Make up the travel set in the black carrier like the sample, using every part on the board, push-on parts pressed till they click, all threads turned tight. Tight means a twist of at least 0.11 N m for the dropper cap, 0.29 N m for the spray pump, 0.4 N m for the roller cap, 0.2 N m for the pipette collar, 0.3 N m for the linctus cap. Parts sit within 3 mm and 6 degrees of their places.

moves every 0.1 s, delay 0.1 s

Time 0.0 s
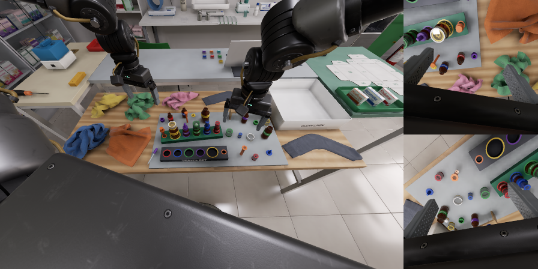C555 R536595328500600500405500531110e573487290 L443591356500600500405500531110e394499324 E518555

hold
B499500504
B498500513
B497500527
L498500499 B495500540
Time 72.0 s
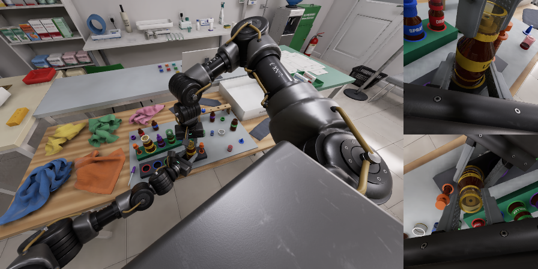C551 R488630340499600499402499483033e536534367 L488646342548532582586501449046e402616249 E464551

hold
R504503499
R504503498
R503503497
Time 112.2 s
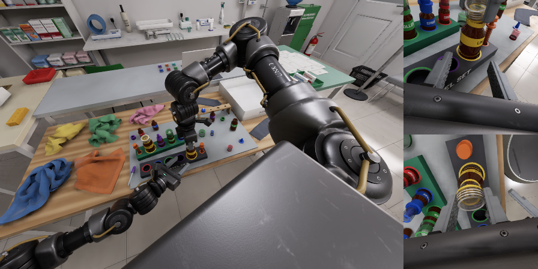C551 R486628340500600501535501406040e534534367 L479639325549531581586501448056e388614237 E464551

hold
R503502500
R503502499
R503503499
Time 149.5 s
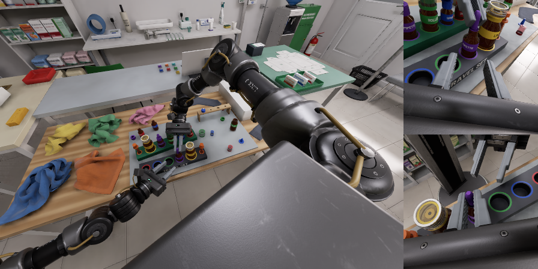C551 R473631333499550413400500501011e522546365 L465639320549531581586501448043e378609227 E464551

hold
hold
R500494505
R500485514
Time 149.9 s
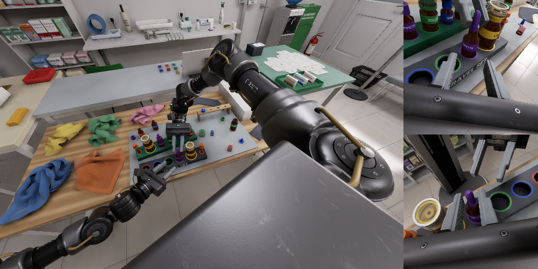C551 R473631333499550413400500501023e522546365 L465639320549531581586501448043e378609227 E464551

R500475519
R499467515
R493468510502503497520
R484478508507508492500
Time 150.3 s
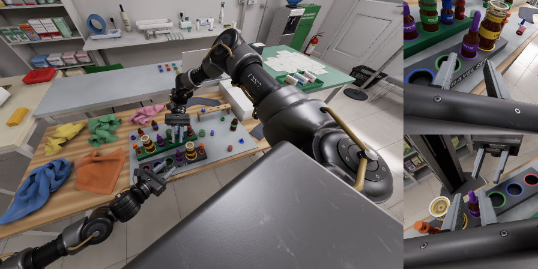C551 R472621339499551414400500501023e523540364 L465639319549531581586501448043e378609227 E464551

R470491512513516486500
R454500518518525481500
R444504522520532478500
R441504525521536479500
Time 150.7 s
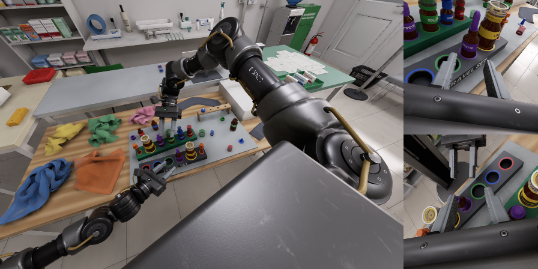C551 R458618345490568427406518530043e520534363 L465639320549531581586501448043e378609227 E464551

R440503525520539482500
R440503526520542485500
R440503527519544489500
R441502527518544492500
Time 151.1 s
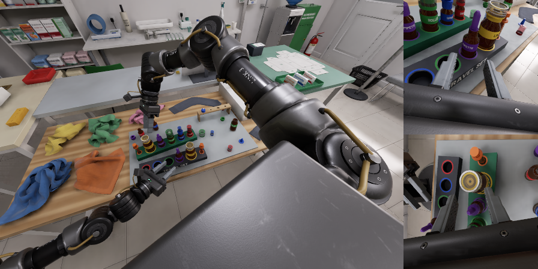C551 R434619355477588458443523579043e508533357 L465639320549531581586501448043e378609227 E464551

R441503527516545496500
R445505525515544499500
R456511521512537501500
R468519514508524502500
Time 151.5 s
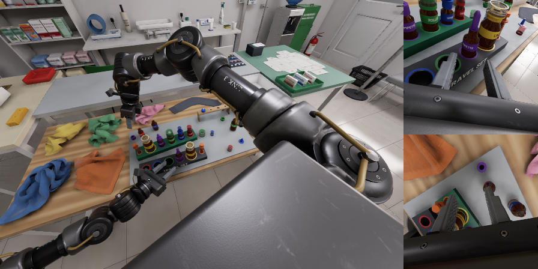C551 R411620366468595495501505600043e493536348 L465639320549531581586501448043e378609227 E464551

R482527509505512502500
R491533505
R496535502
R497536501
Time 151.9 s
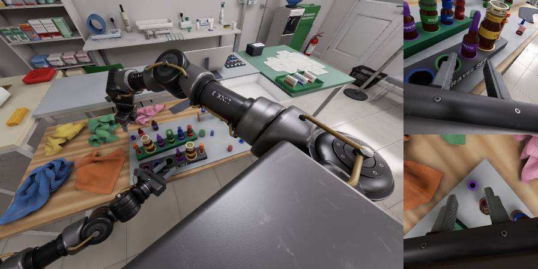C551 R404633369466594506517500599043e483549340 L465639320549531581586501448043e378609227 E464551

R497534500
R498531500
R499523500
hold
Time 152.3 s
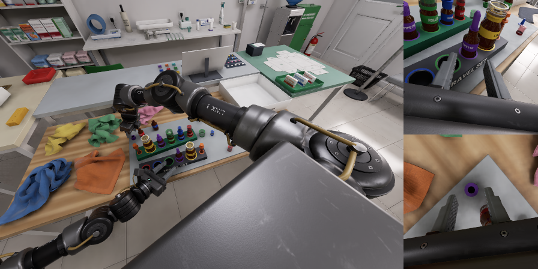C551 R403646369466594506517500599043e480559337 L465639320549531581586501448043e378609227 E464551

hold
R500499500
hold
R499501500
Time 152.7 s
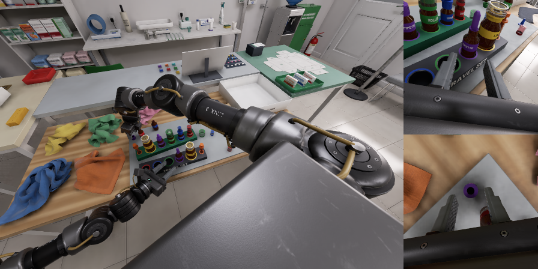C551 R403646369466594506517500599043e480560336 L465639320549531581586501448043e378609227 E464551

R498507500
R496514500
R495517500
R495516501
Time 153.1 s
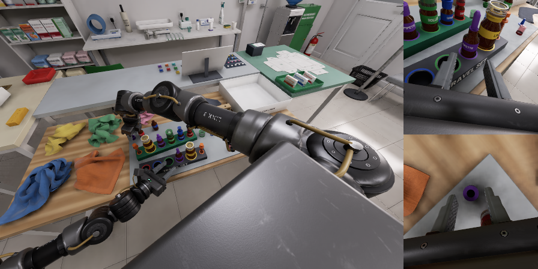C551 R401651369466594506517500599043e477566331 L465639320549531581586501448043e378609227 E464551

R497509501
hold
hold
R500500500500500500471
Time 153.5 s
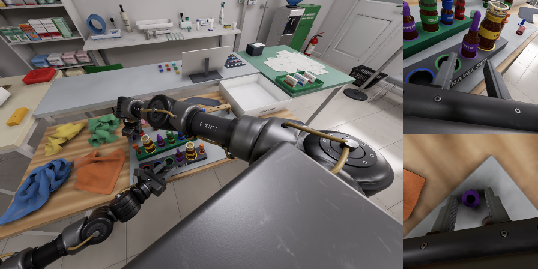C551 R401653369466594506517500599043e475569328 L465639320549531581586501448043e378609227 E464551

hold
hold
hold
hold
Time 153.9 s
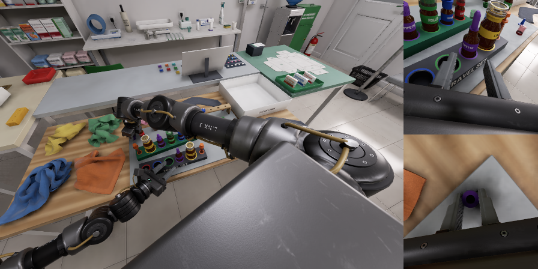C551 R401653369466594506517500599024e475570328 L465639320549531581586501448043e378609227 E464551

hold
R500500500
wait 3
R501487500 L505503509
R500470500 L509507518
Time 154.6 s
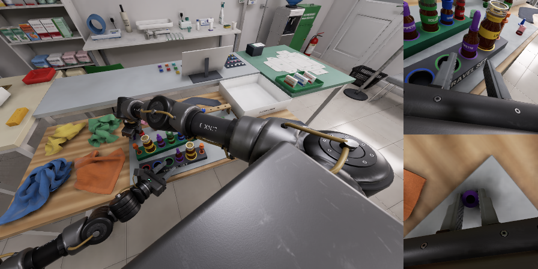C551 R401653369466594506517500599024e475568329 L465639320549531581586501448043e379610228 E464551

R500450501 L513509523
R502442499 L513509522
R505442497 L512507520500499499500
R510449494499499499500 L510507518
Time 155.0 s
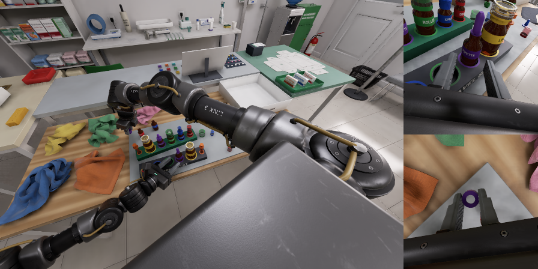C551 R401633369466594506517500599024e480549338 L470643329549531581586501448043e385612235 E464551

R522466489499493499500 L510506516500500500500
R534480484500487498500 L509506514
R548492477500482498500 L506504509
R557497472499479498500 L503501503500500500478
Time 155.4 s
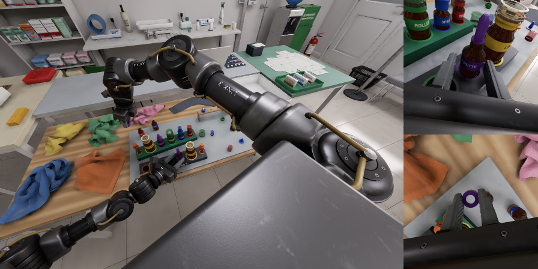C551 R411621364467594503505499600024e495535350 L474645335549531582586500448043e390613240 E464551

R561500469499479499500
R562501468499478499500
R562502468499478499500 L500500500
R562501469498478499500
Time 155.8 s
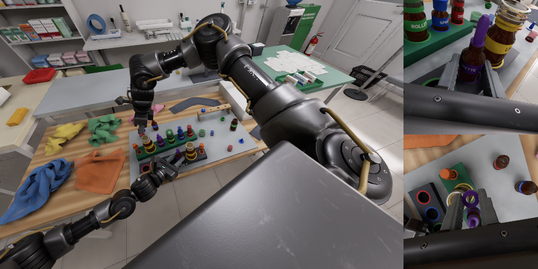C551 R435620352469595493475499597024e517530361 L474645336549531582586500448031e390613240 E464551

R562501469498479499500
R560501469498479500500
R557502471499481500500
R549503476499483501500
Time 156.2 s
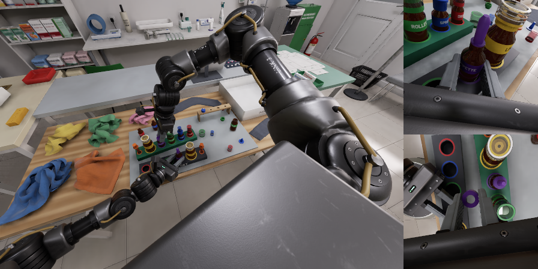C551 R460620340472594483448499585024e536528366 L474645336549531582586500448031e390613240 E464551

R533508483498488500500e522501503
R518512491498494500500e510505502
R506510496499498500500e502505501
R502504499500499500500e502504501
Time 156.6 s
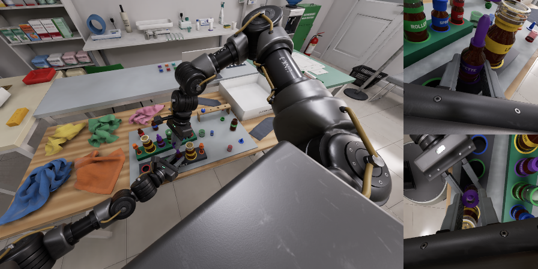C551 R471622334473594478437500577024e542529367 L474645336549531582586500448031e390613240 E464551

hold
hold
hold
R500502500
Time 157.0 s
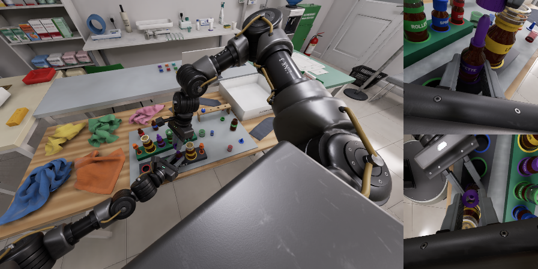C551 R472623334474594478436500577024e543530367 L474645336549531582586500448031e390613240 E464551

R500504500
R500506500
R500506500
R500506499
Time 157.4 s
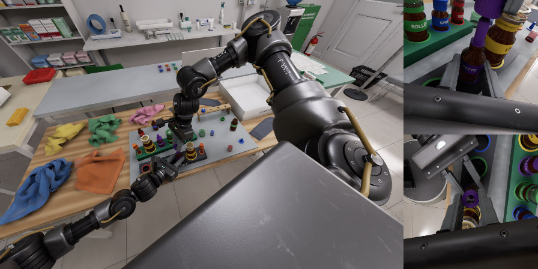C551 R472625334474594478436500577024e543531367 L474645336549531582586500448031e390613240 E464551

R500505500
R500506500
R500506500
R500506500
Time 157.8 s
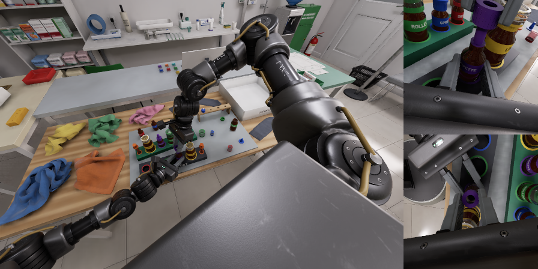C551 R472628334474594478436500577024e542533367 L474645336549531582586500448031e390613240 E464551

R500506500
R500506500
R500506500
R500506500
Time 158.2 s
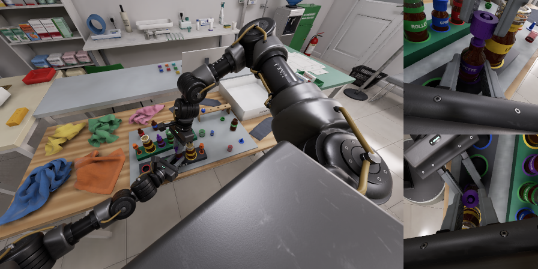C551 R472630334474594478436500577024e542535368 L474645336549531582586500448031e390613240 E464551

R500506499
R501506499
R501506500
R500506500
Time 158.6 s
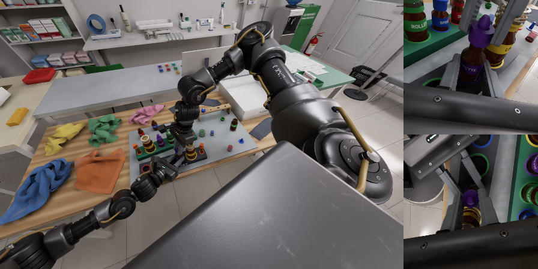C551 R473633333474594478436500577024e541537368 L474645336549531582586500448031e390613240 E464551

R500506500
R500506500
R500505500
R500503500
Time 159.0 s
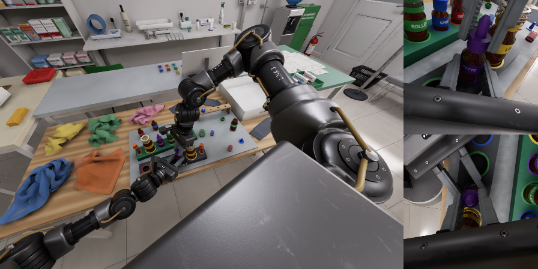C551 R473635334474594478436500577024e541539368 L474645336549531582586500448031e390613240 E464551

R500500500
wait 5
R500500500500500500511
hold
hold
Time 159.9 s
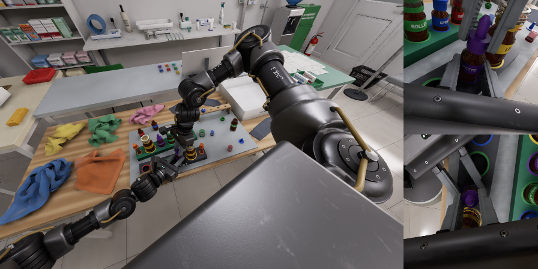C551 R473635334474594478436500577024e541539368 L474645336549531582586500448031e390613240 E464551

hold
hold
hold
R500500500501498500500
R500500500504491499500
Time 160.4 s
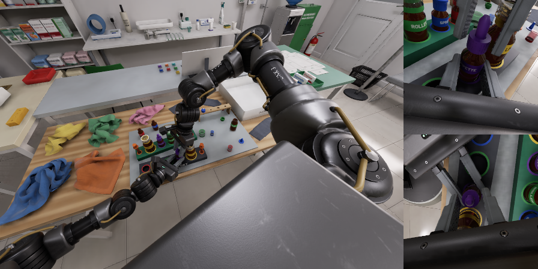C551 R473635334474594478436500577035e541539368 L474645336549531582586500448031e390613240 E464551

R500500500508481499500
R500501500512471498500
R500501500515463497500
R500501501515459496500
